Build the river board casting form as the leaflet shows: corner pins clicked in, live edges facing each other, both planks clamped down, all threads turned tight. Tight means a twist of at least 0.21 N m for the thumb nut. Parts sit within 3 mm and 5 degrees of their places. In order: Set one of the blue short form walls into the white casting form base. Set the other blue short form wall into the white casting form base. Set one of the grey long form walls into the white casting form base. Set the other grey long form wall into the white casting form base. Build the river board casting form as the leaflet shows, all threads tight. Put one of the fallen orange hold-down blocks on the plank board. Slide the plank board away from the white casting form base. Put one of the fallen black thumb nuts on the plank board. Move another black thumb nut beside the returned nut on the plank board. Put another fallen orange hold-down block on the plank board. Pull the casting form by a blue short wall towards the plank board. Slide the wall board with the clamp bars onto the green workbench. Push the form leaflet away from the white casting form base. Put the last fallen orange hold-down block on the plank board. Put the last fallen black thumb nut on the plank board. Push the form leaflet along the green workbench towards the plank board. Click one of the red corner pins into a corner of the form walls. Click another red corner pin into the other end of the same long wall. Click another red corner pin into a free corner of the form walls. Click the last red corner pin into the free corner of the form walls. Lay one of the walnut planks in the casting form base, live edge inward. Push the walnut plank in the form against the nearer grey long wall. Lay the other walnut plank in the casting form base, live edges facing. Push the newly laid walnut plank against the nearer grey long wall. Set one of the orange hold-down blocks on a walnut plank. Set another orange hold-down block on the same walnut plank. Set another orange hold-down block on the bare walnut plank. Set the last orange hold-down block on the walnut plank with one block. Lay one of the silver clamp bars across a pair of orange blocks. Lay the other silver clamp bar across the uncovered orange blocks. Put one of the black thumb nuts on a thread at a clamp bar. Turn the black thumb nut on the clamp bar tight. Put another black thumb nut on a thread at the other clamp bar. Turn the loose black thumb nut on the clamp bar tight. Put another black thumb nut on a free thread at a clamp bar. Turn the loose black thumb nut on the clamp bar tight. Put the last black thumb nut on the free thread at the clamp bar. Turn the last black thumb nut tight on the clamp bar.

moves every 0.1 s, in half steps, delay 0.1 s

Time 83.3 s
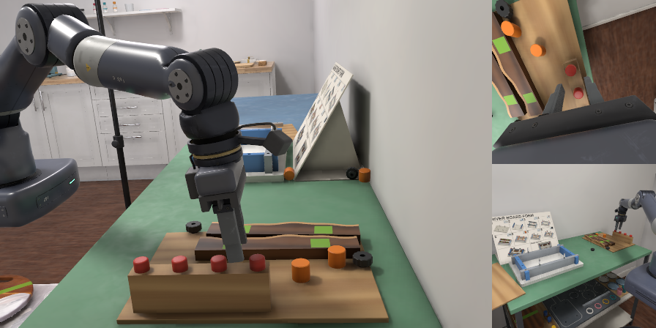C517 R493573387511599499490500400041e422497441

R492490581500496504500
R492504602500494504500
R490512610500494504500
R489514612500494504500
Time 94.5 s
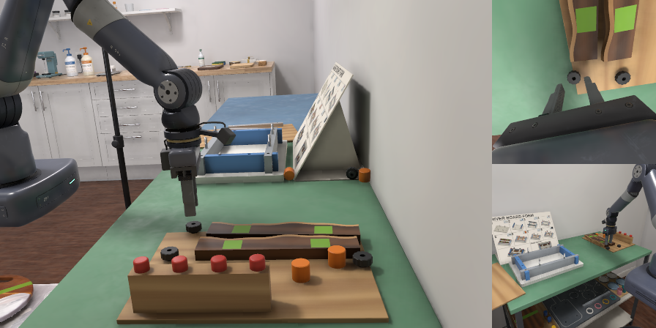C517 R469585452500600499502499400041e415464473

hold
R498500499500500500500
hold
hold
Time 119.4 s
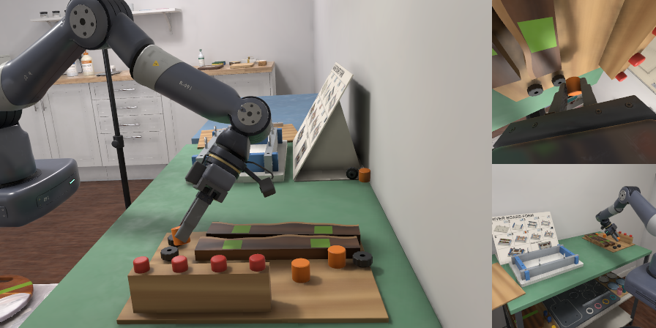C517 R467584419442574465521473406026e434493465

R478504468524482519500
R478514468523482516500
R482520475519486512500
R490524486510492507500
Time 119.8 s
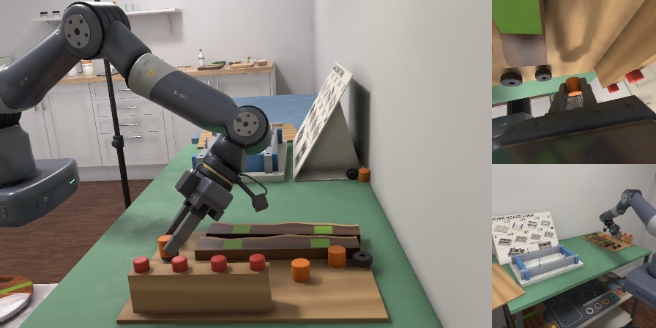C517 R462585411437571470537494407026e434498460

R496518495503496504500
R498510499502498501500
hold
R498500499
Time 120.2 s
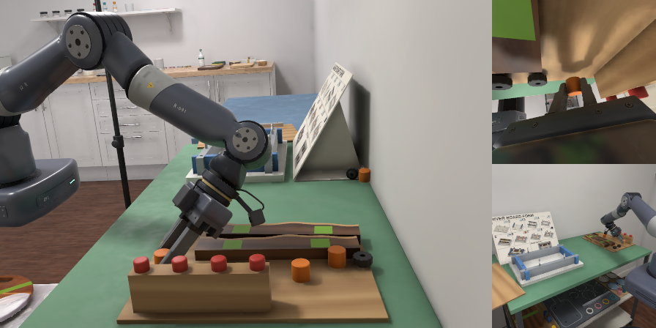C517 R461589409435570471541500409026e435502458

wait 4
R499498502
hold
R499498502
hold
hold
R500510500
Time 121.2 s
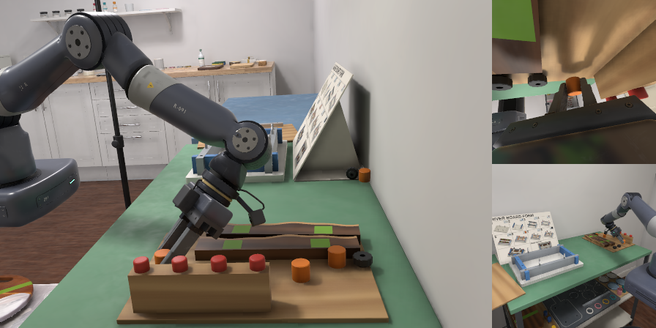C517 R461589409435571471541500409026e435502458

R500520500
R497518501
R497512501
hold
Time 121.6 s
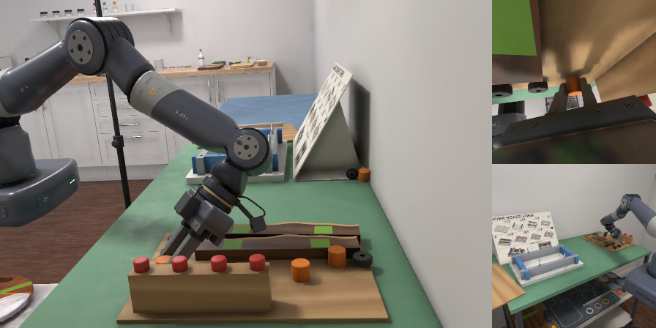C517 R461593409435571471541500409026e435504457

R500502500
hold
R497502501
hold
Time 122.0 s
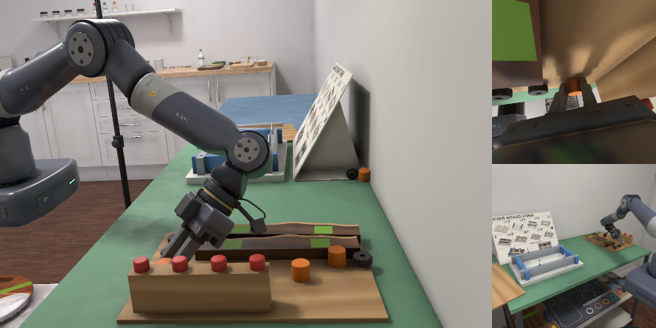C517 R461593409435571471541500409026e436505457

hold
R497502501500500500510
hold
hold
hold
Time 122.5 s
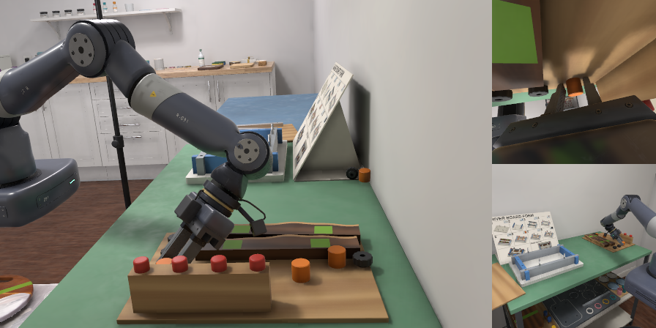C517 R461594409435571471541500409036e436505457

R497490501
R497476501
R499460502
R501444503
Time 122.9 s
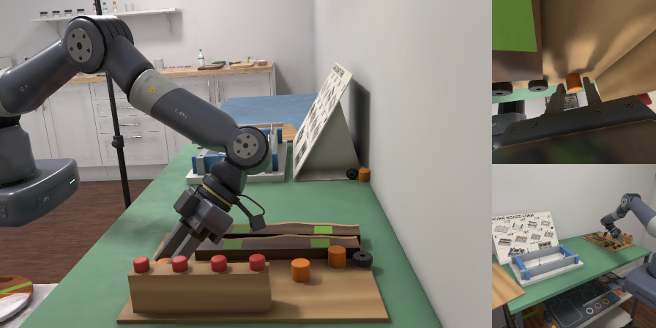C517 R461590410435571471541500409036e435503458

R503442520500502496500
R507452547500506491500
R515466575500508487500
R519480598500508482500
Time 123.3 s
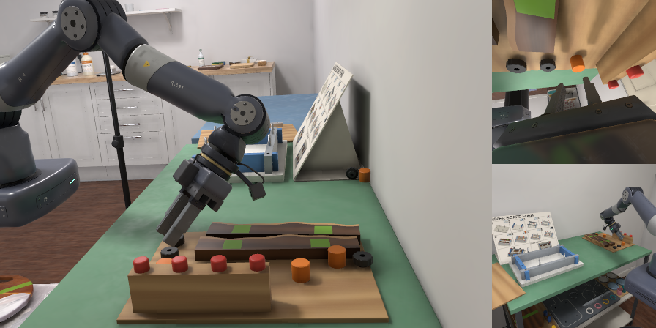C517 R463580416438574473538498408036e433494461

R522488606499510479500
R523492611500512478500
R522494609502512479500
R523492611502512479500
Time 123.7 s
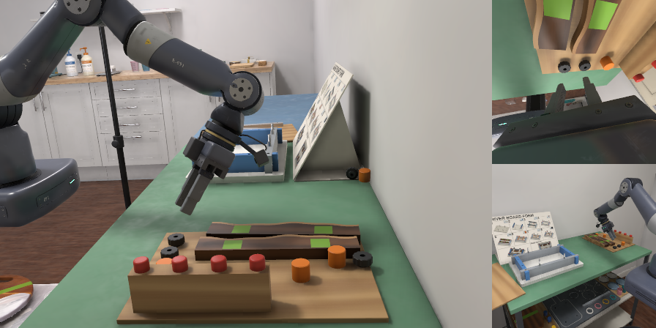C517 R468578440448582477531492405036e431483472

R522492606502512479500
R524492610502512479500
R522492609504512479500
R523492607504512479500
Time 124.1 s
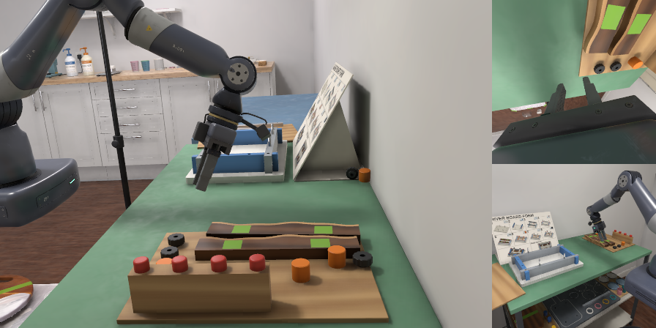C517 R473576464460590482521489403036e428475484

R522492609504514479500
R523492611506514480500
R523490607506512480500
R523490607506512480500
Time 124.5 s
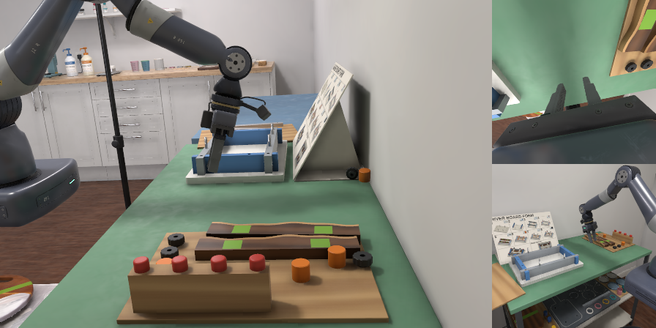C517 R479574488473595488509490401036e425470494

R522492606506514480500
R522492609506514480500
R523490607507514481500
R524490610508514480500
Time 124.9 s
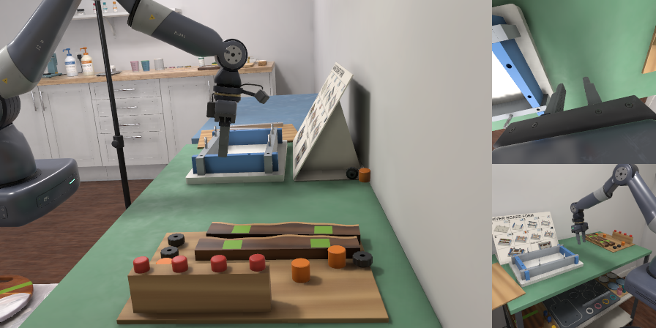C517 R484573512486599493498493400036e422468504

R522498601507512481500
R518508586507510486500
R513516561506508489500
R506522532
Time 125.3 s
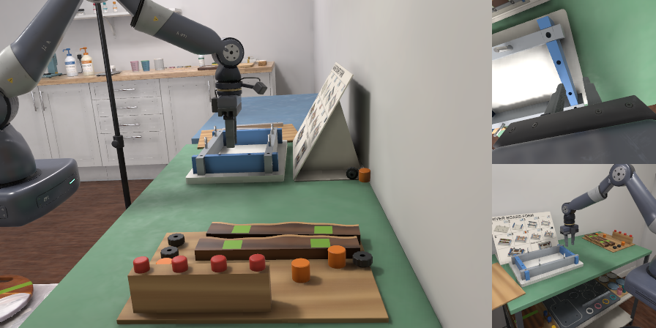C517 R488573531497600498489498401036e421469513

R501518512502502496500
R499510502
R498502499
hold
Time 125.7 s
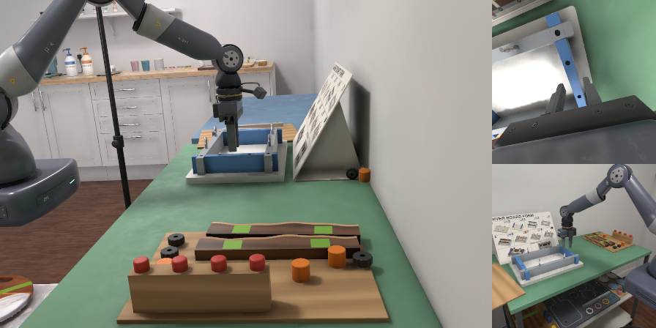C517 R490577536500600499487499401036e422470516

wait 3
R497498496
hold
R497498496
hold
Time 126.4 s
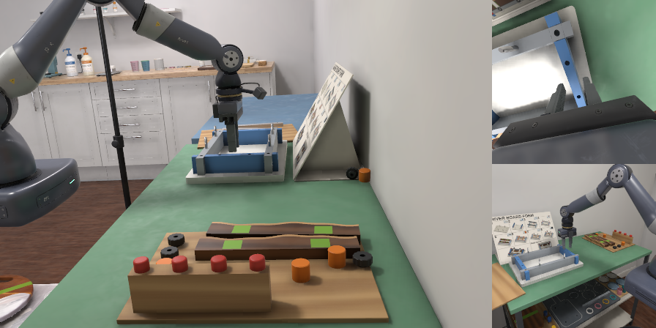C517 R489577535500600500487500401036e422470515

hold
R498508499
R498518499
R498528499
R498532499
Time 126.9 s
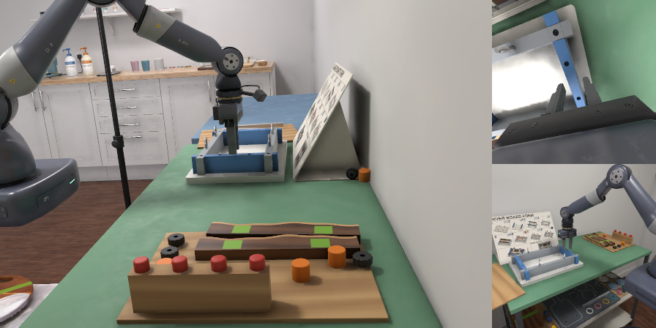C517 R489579535500600499487499401036e423471516

R498534499
R496534498
R498526499
R498518499
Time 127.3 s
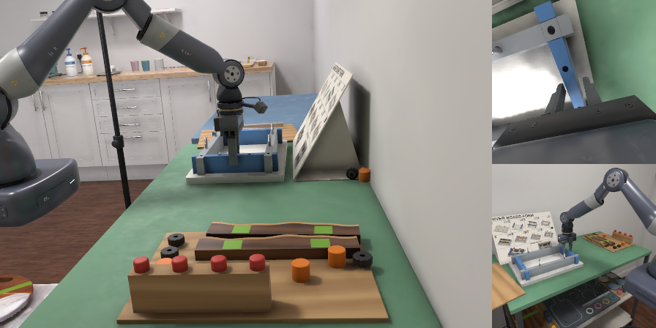C517 R489587535500600500487499401036e426475516

R498510499
hold
R496500498
hold
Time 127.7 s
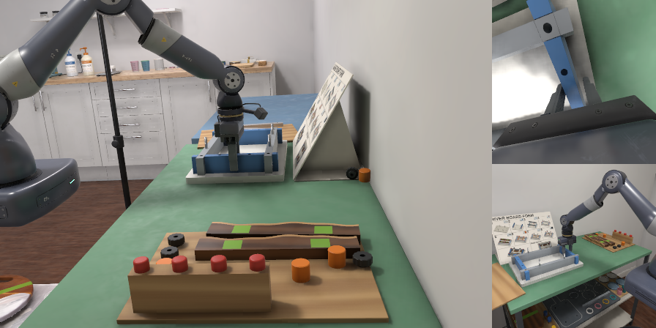C517 R489590536500600500487500401036e427476517

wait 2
R499498497500500500464
hold
R498498499
hold
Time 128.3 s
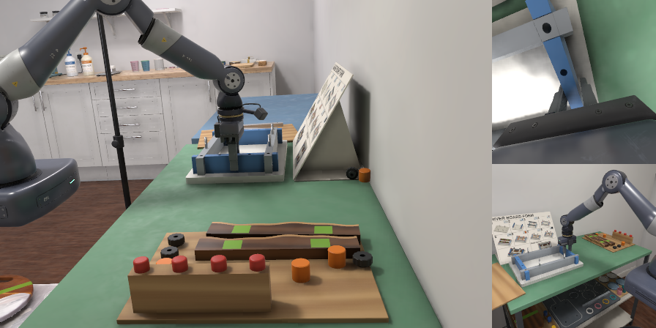C517 R489590535500600499487499401022e427477517

hold
hold
R497498494
R495500488
R491500479
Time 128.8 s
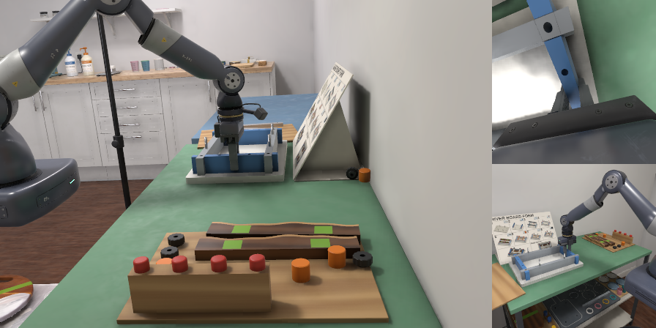C517 R489590535500600500487500401020e427476517

R485500468498502499500
R481500459
R482500457
R484500458497500501500
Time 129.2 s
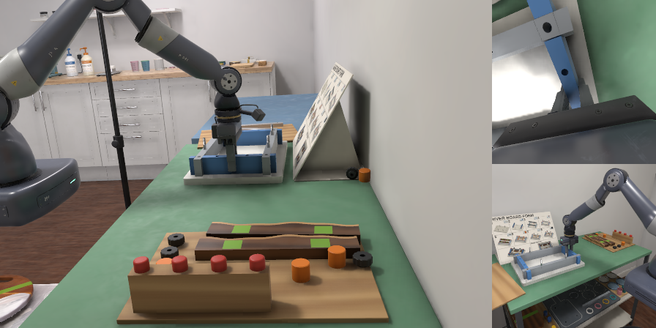C517 R488590532500600501486501401020e426474515

R483500459
R483500459497500501500
R483500459
R485500460497500501500
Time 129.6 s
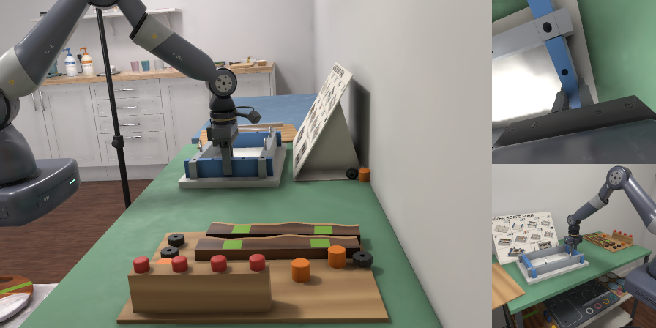C517 R485590526500600501484501401020e425472511

R483500459
R483500459
R483500459495500502500
R484500462
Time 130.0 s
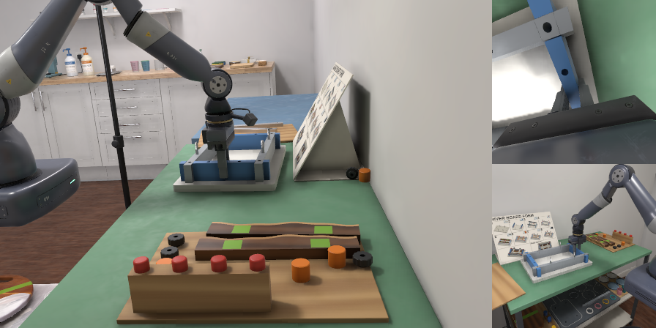C517 R483590520501600502483502401020e424470508

R485500468497500501500
R487500473
R491500479
hold
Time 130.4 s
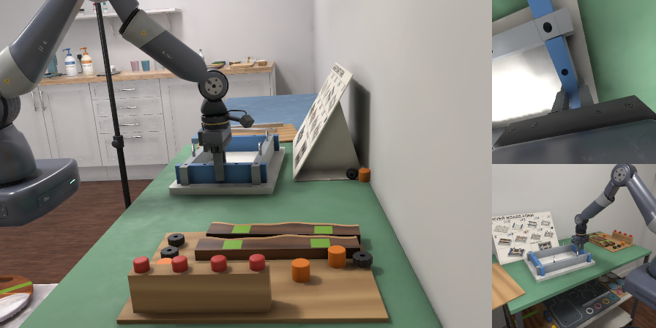C517 R481590515500600501482501402020e423469506

hold
R491500475
R486500461
R484500449497496501500
